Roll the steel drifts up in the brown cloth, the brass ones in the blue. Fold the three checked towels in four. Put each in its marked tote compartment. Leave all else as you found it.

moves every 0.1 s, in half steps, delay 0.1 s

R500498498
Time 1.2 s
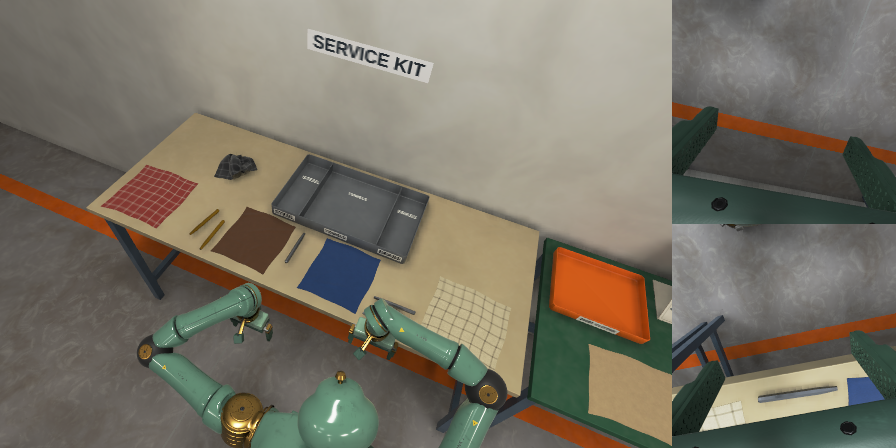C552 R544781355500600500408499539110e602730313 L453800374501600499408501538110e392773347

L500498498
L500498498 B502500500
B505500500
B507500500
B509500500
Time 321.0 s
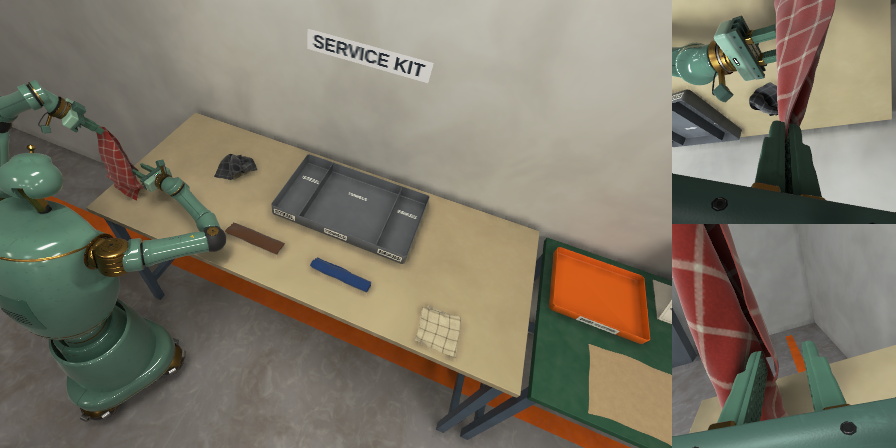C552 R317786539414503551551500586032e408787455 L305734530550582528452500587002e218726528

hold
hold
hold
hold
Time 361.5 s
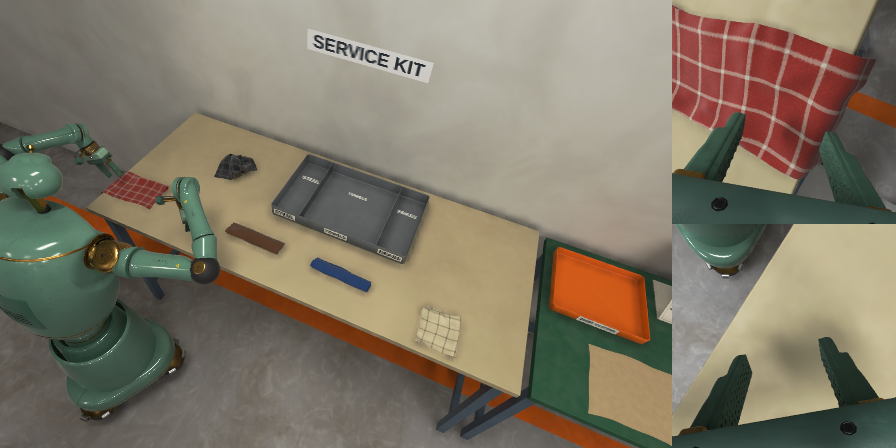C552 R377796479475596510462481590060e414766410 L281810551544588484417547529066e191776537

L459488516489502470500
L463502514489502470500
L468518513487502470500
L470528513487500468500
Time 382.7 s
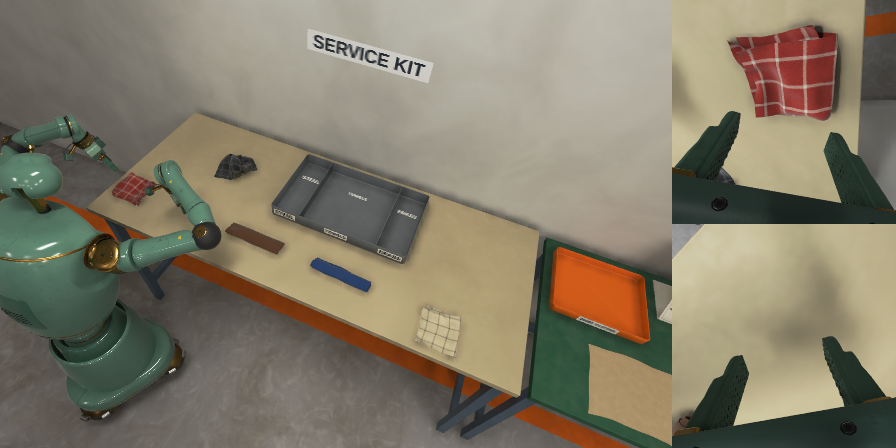C552 R366798503493598518438481576066e412755436 L291786541538592507437520575074e205769542

R476502551508486487500 L476488512509528479497
R476502551508486487500 L476488510509528479500
R476502549510486487503 L476488508509528479497e468548485
R476500549510486487500 L476486508509528479500
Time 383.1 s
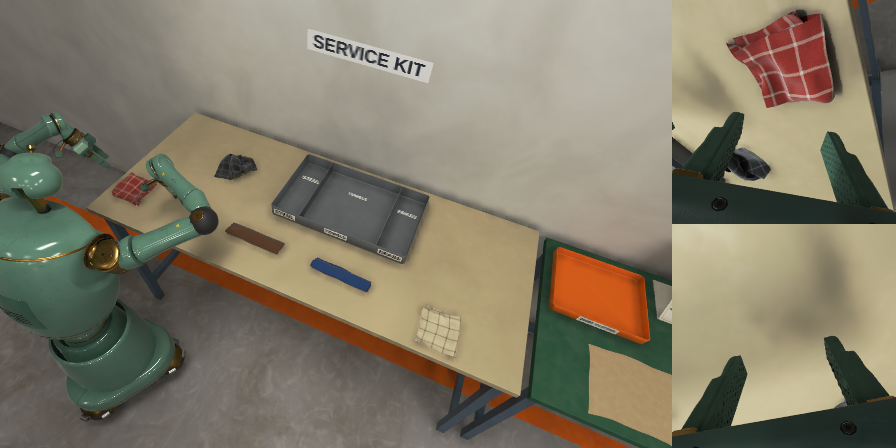C552 R360798515500597523428484568069e408751448 L285784544554584504459523588068e196778539

R476500549510486487500 L476488510509528479497
R476500551510486487500 L474488510510528477500
R476502551508486487503 L474486508510528477497
R476502551508486487500 L474486508509528479500
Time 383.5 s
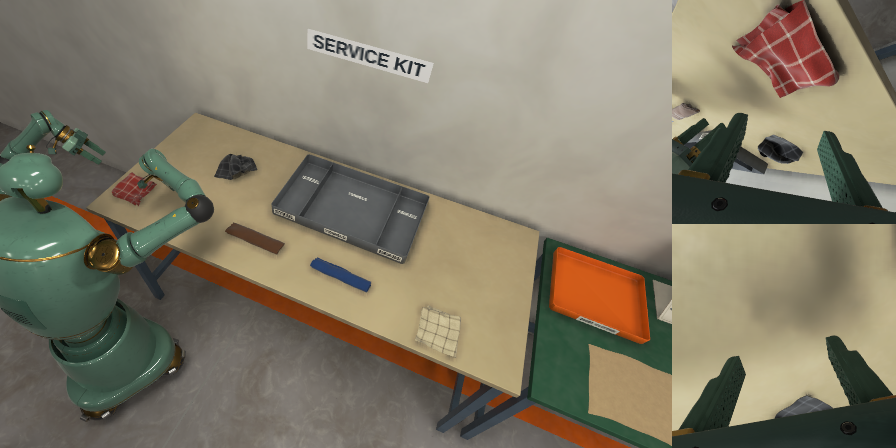C552 R355799526507595530420487559072e403748459 L280781546567574496482521596062e190787535

R476502551510486487500 L476486508509530479497
R476500549510486487500 L474486508509528479500
R476500549508486487504 L474486508509528479497
R476500551508486487500 L472486508510528477500e501528492
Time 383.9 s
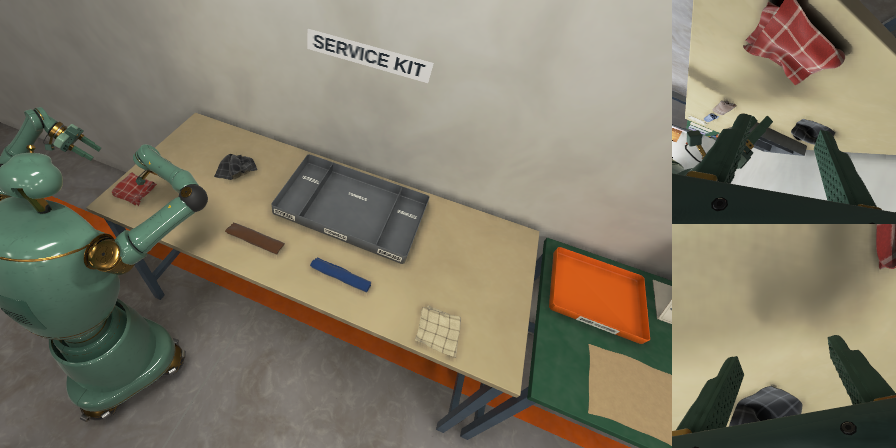C552 R350799537513592537414492550075e396747468 L274778549577563486506514599056e186794532

R476500551510484487500 L472486508510528477497
R476500551510484487500 L475488506509528479500
R476500547510486489500 L477486504509528481500
R485500528505492493500 L483492503506518489500
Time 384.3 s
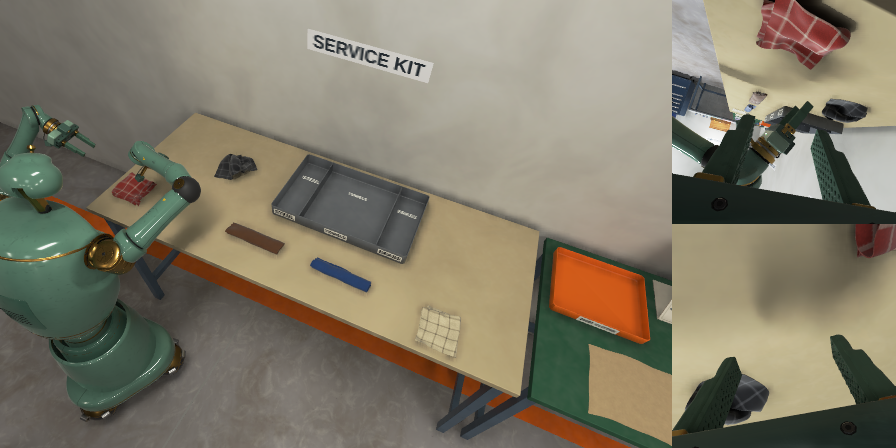C552 R345800549517588544408498539079e388746476 L268775551582551473529504596050e186799530

hold
L501498496500500500500
hold
hold
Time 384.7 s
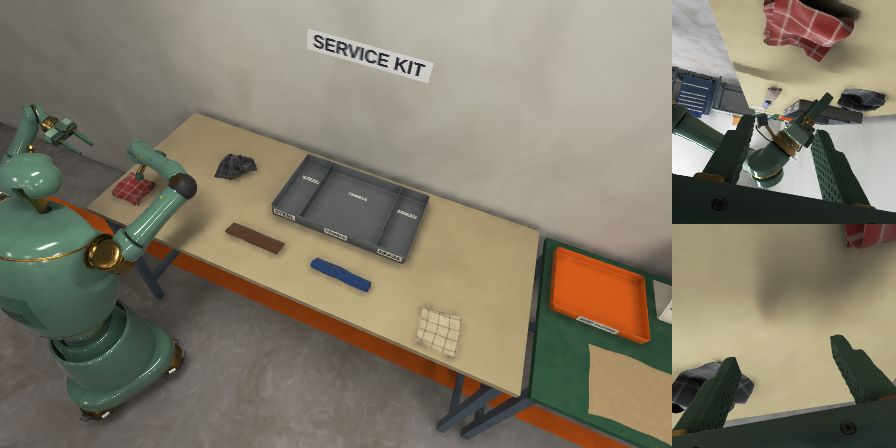C552 R343800552518587546407500536079e386746478 L266774551582547468536500593050e187799530

L500500500
B501498500
B503491500
B507481500
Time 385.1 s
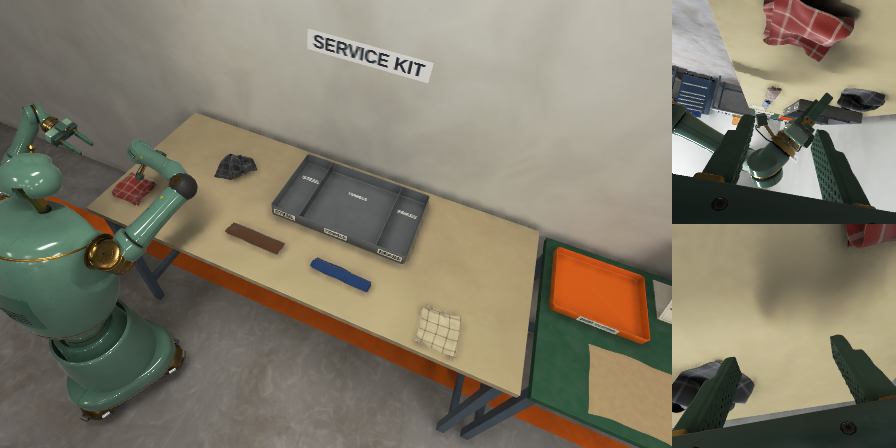C552 R344800552518587547407500536079e386746478 L267774551582547468536500593050e187799531

R504500499 B511472500
B514464500
B516457500
B517453500
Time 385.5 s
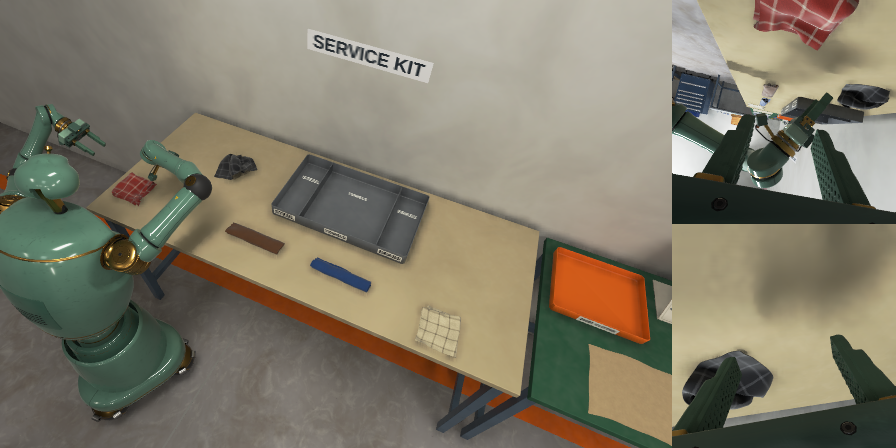C552 R358800553518587546407500536079e398746478 L281774551582547468536500593050e199799531

B518451499
B518452499
B517455500
B515460500
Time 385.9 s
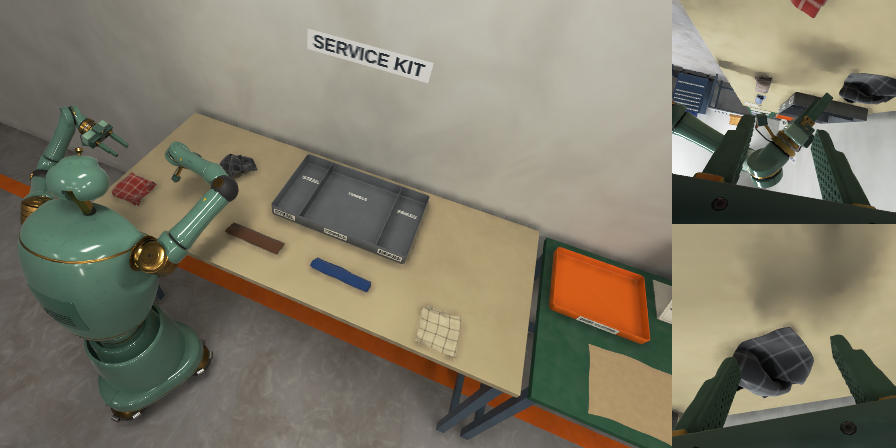C552 R381800552518587546407500536079e421746478 L304774551582547468536500593050e222799530

B512466500
B509474500
B505484500
hold
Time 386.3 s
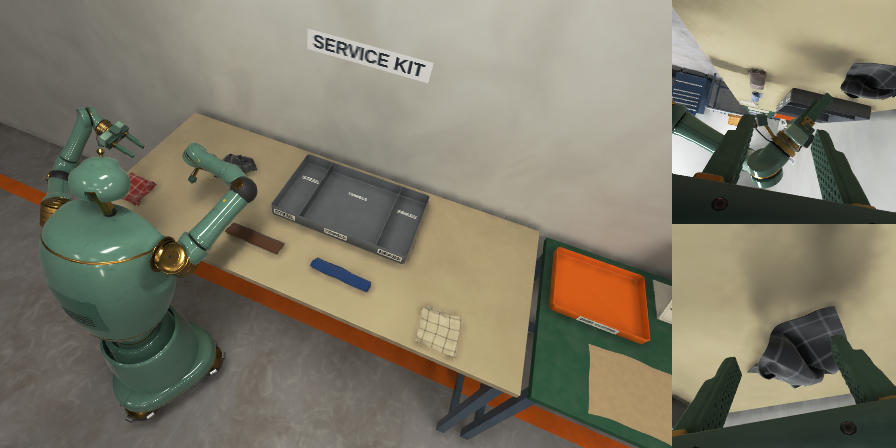C552 R395800552518587547407500536079e437746478 L318774551582547468536500593050e237799530

hold
hold
hold
hold
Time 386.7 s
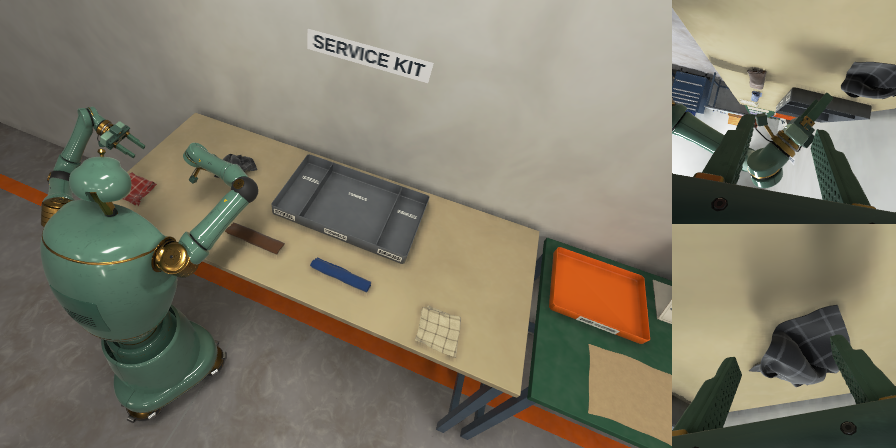C552 R396800552518587546407500536079e438746478 L319774551582547468536500593050e239799530

hold
R503500496500510512500
R509502495502522525496
R513504496502526529500
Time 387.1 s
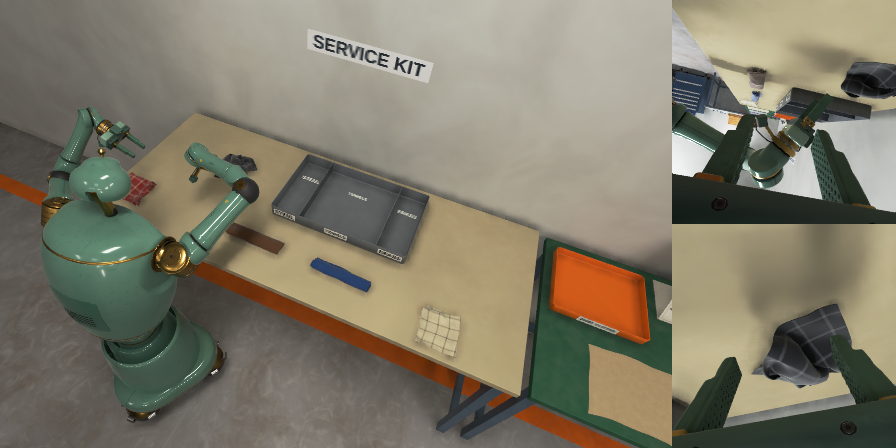C552 R396800551515588546409494541079e439747477 L318774551582547468536500593050e239799530

R511504498502524527496
R509504497502524529500
R509502495502526529500
R511502496502526529500
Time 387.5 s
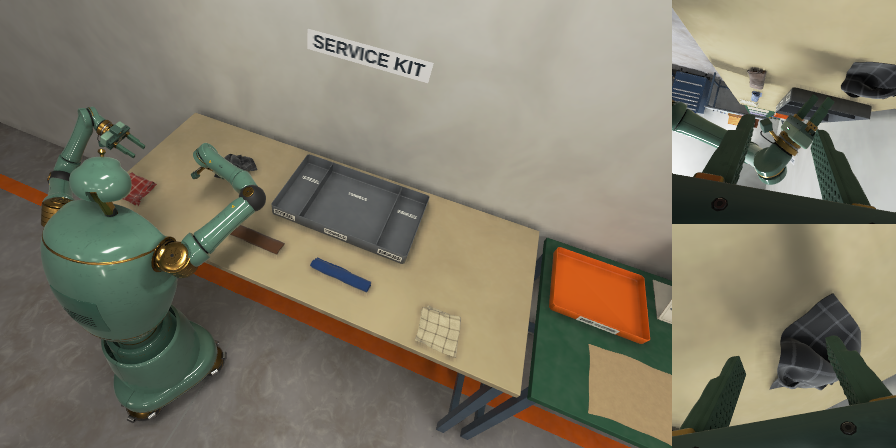C552 R398801551505589545422475557072e444752474 L319774551582547468536500593050e239799530

R509504495502524529495
R511502498502524527500
R511502498502526527497
R509502497502526529500
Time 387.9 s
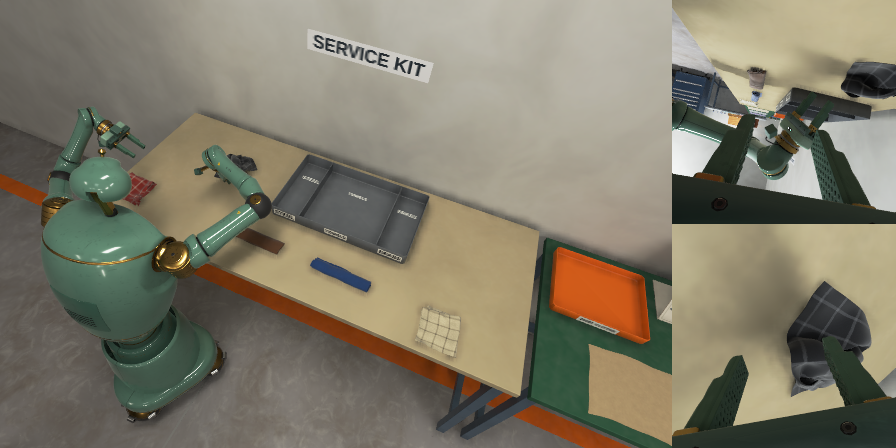C552 R401802550495589546441460570064e449758471 L319774551582547468536500593050e239799530

R509502497502524529500
R511502498502524529500
R511502498502524529495
R511502498502524529500
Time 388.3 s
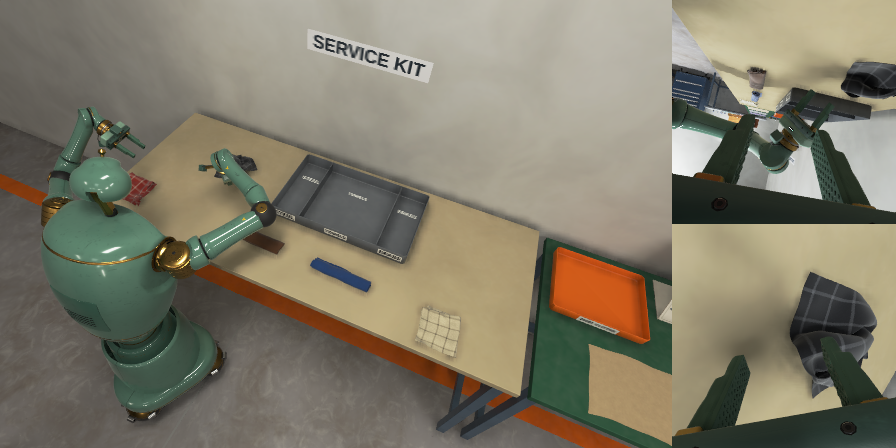C552 R403802550485586549465449579059e454764467 L319774551582547468536500593050e239799530

R511500498502524527497
R511500498502524527500
R511500498502526529497
R511502498502526529500
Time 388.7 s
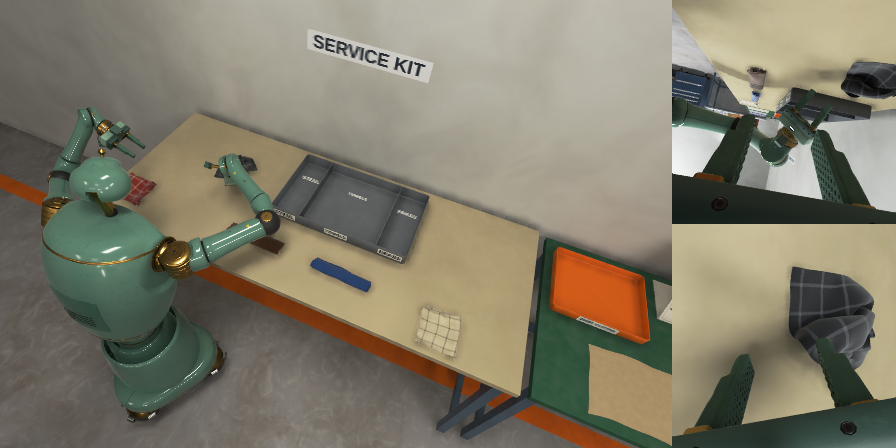C552 R406803550477581554492443582053e457770462 L319774551582547468536500593050e239799530

R511500498502524529500
R512500500502524529500
R510502500502524529495
R506506501500520528500
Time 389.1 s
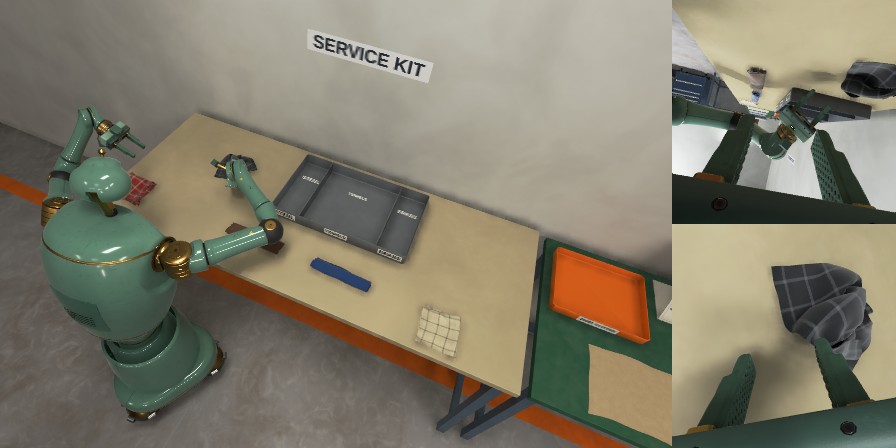C552 R408803550471575560520444580048e460775457 L319774551582547468536500593050e239799530

R503510505497516530500
R501514506497514532500
R499514506497514532496
R501512506497514532500
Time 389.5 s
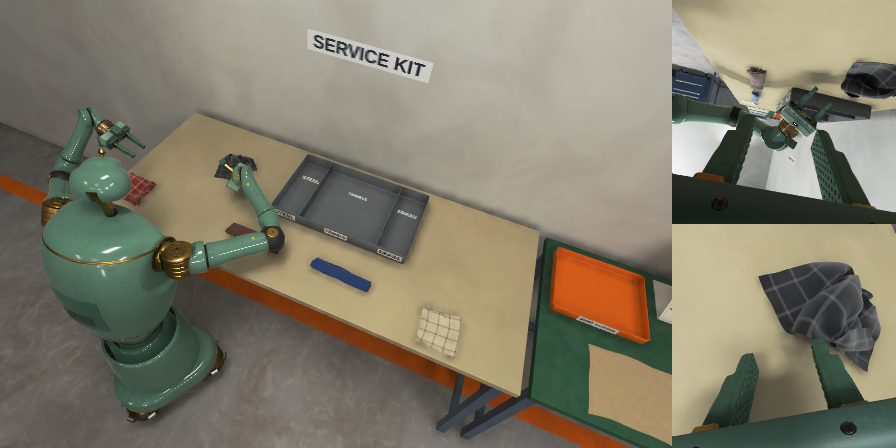C552 R409806551462568563542452577044e461781454 L319774551582547468536500593050e239799530

R501512508497516532497
R501514508497516532500
R501512506497514532500
R501512506497514532500
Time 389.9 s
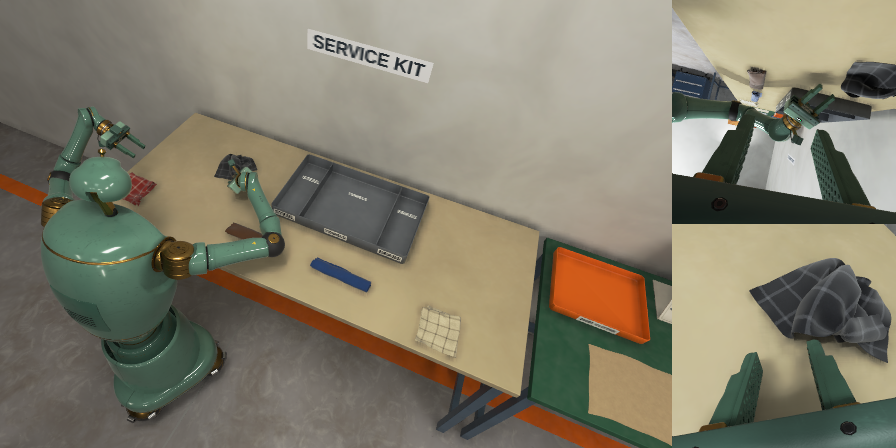C552 R409809553453559566560467573041e461788451 L319774551582547468536500593050e239799530

R501512506497514532496
R501512506497514532500
R503512509497514532500
R503512509497514532500
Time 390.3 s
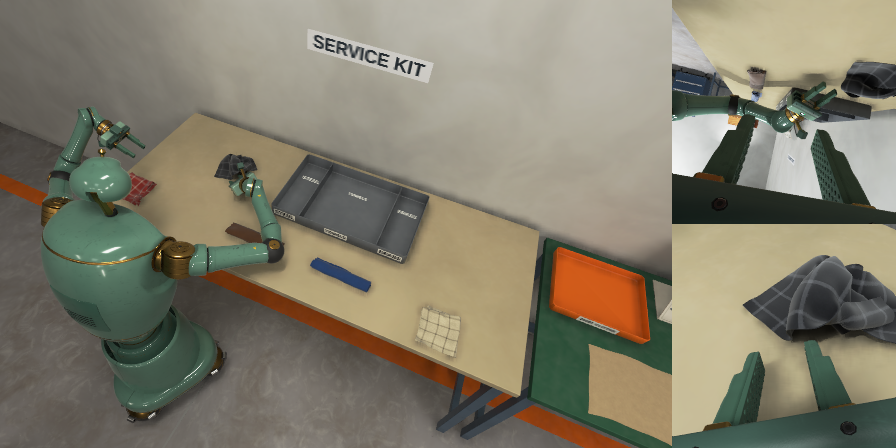C552 R409812554447549570574485566037e461794449 L319774551582547468536500593050e239799530

R503512507497514530500
R502506502499508518500
R500500500499502506497
hold
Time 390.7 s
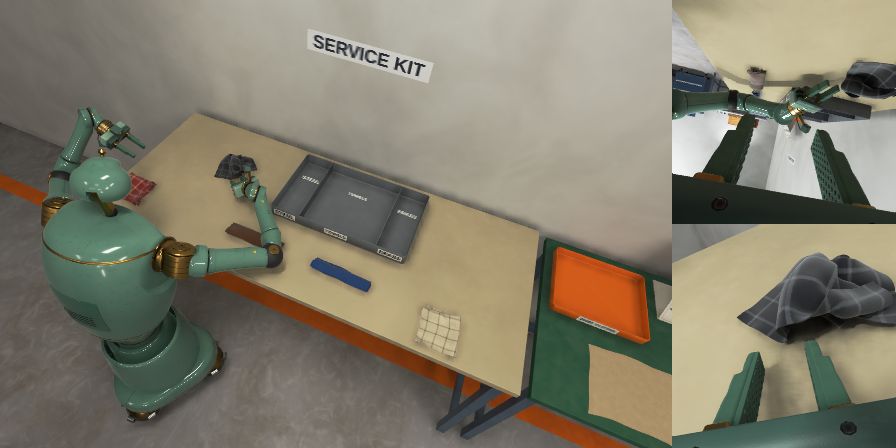C552 R410814556445541573580500560037e460800447 L319774551582547468536500593050e239799530

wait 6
R500500498
hold
R500498498
hold
R498498500500500500503
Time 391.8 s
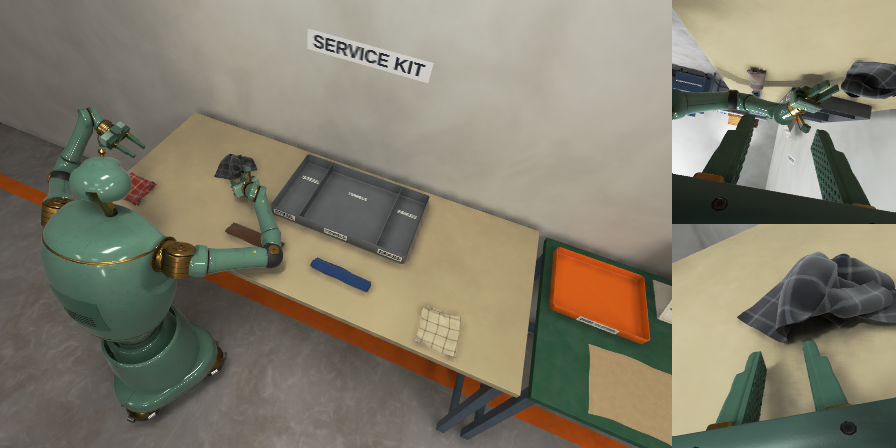C552 R410814556445541573580500561034e460800447 L319774551582547468536500593050e239799530

R493500505496498497500
R489502508493496493500
R486502512491494491500
R486502512491494493500
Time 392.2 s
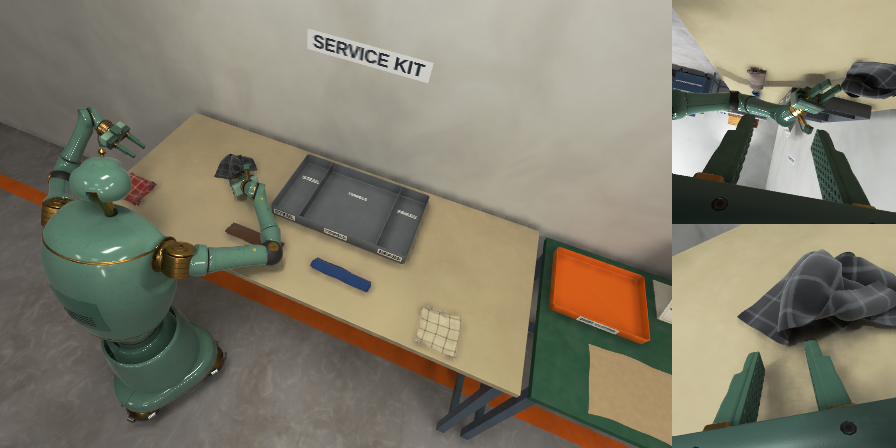C552 R409814557445545570578500562037e459799449 L319774551582547468536500593050e239799530

R486502512491494493500
R486502512491494493500
R493500507495496495500
R498500502
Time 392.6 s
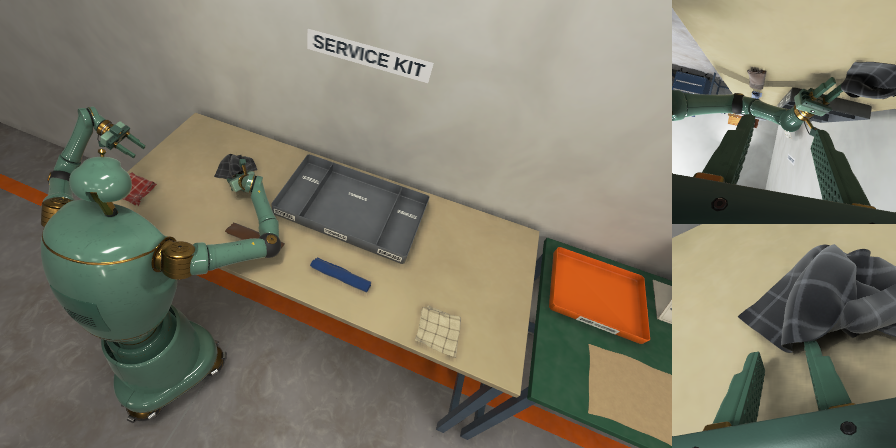C552 R406815560444552564575500566037e457796456 L319774551582547468536500593050e239799530

hold
hold
R493500505
R488500512
R485500516
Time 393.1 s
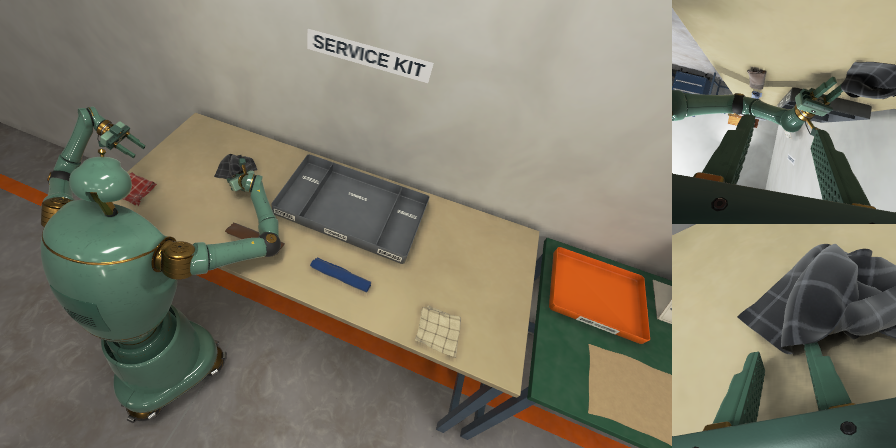C552 R405815561444553564575500566037e456796457 L319774550582547468536500593050e239799530

R487502516
R487502516
R488502514
hold
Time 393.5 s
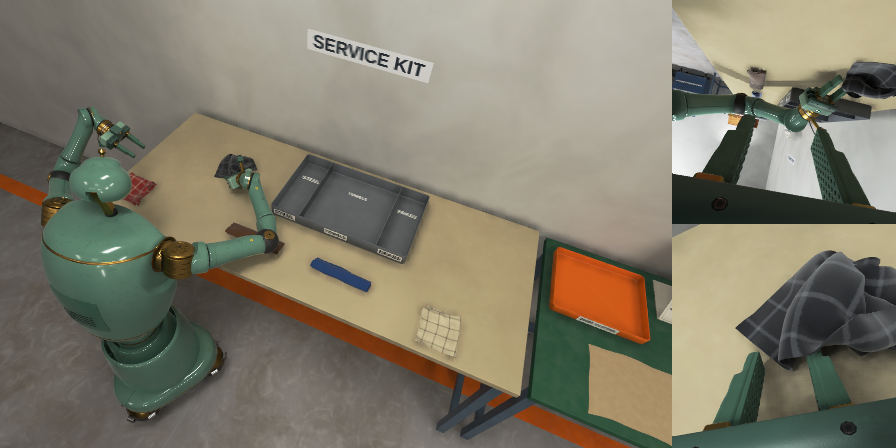C552 R402816565444553564575500566037e454796461 L319774551582547468536500593050e239799530

R498500502
hold
hold
R500498498500500500489
hold
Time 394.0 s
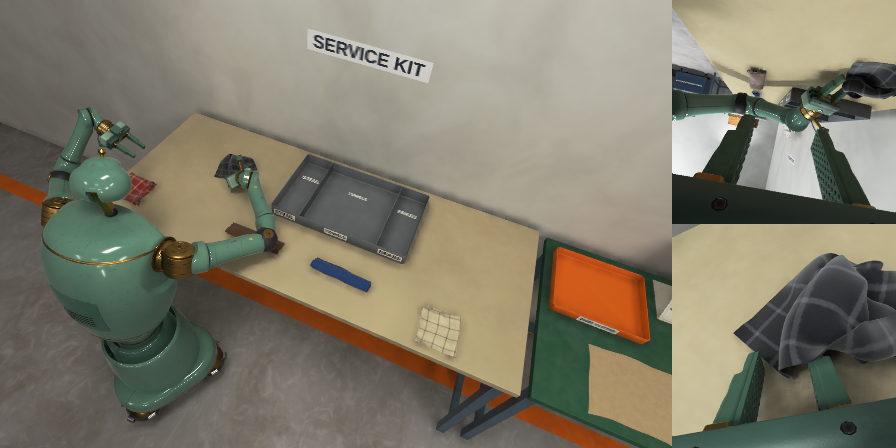C552 R401816566444553564575500566037e453796462 L319774551582547468536500593050e239799530

hold
hold
R498498500500500500487
hold
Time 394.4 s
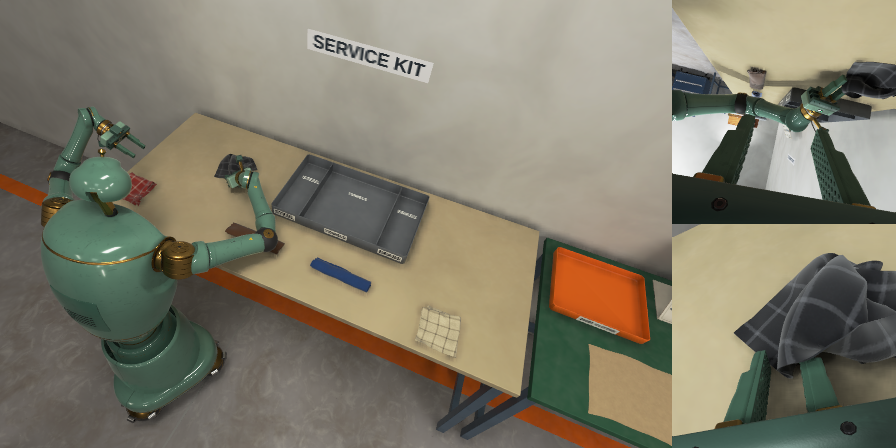C552 R401816566444553564575500566026e453796462 L319774551582547468536500593050e239799530

hold
R500500498500500500488
hold
R500498498
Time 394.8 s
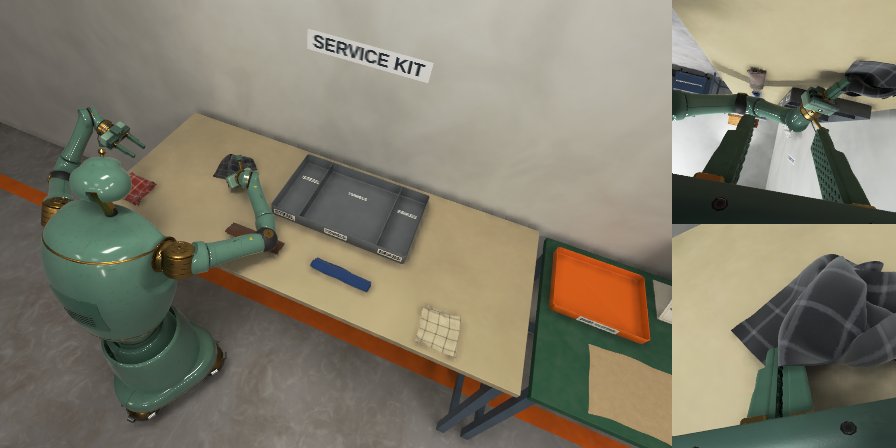C552 R401816566444553564575500566002e453796462 L319774551582547468536500593050e239799530

hold
hold
hold
R501480496497500495500
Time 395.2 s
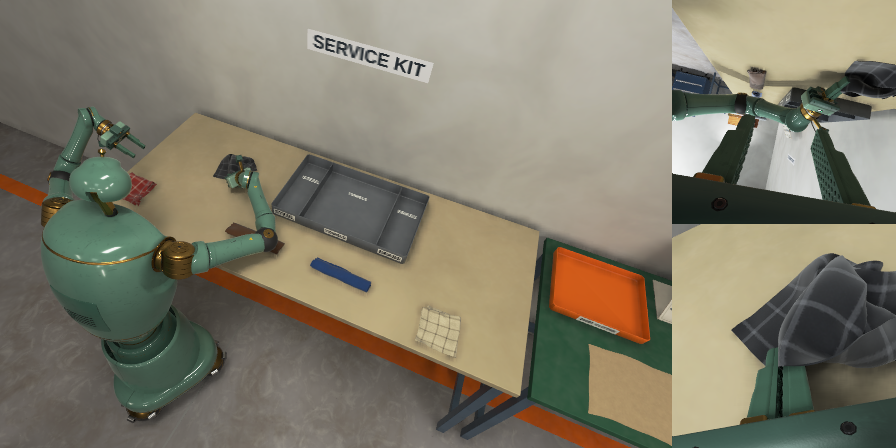C552 R401816566444553564575500566002e453796462 L319774551582547468536500593050e239799530

R501460492493500493500
R502450490489500490500
R502452490489500490500
R502452490491500493500
